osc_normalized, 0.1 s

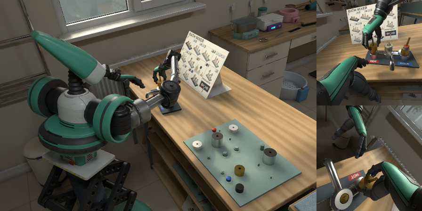R 656 -45 86, -1 0 -100, 13 99 0, 33, tips 15 22 124, 24 70 125, 6 70 125, -10 40 62, -21 39 57. L 530 54 73, -6 -46 -89, -97 23 -5, 96, tips 15 12 123, 21 -106 124, 4 -106 125, -13 -107 122, -28 -104 102. Base. Camera -527 -834 927, 67 47 -58, 51 -85 -10

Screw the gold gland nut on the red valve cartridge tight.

[-0.003, 0.000, 0.000, 0.004, 0.007, -0.166, 0.63, -0.002, -0.016, 0.007, 0.001, 0.013, 0.003, 0.000, 0.007, 0.002, 0.000, 0.000, -0.008, 0.000, 0.000, 0.000, 0.000, 0.000, 0.000, 0.000, 0.000, 0.000, -1.00, 0.000, 0.000, 0.000, 0.000, 0.000, 0.000, 0.000, 0.000, 0.000, 0.000, 0.000, 0.000, 0.000, 0.000, 0.000, 0.000, 0.000, 0.000]
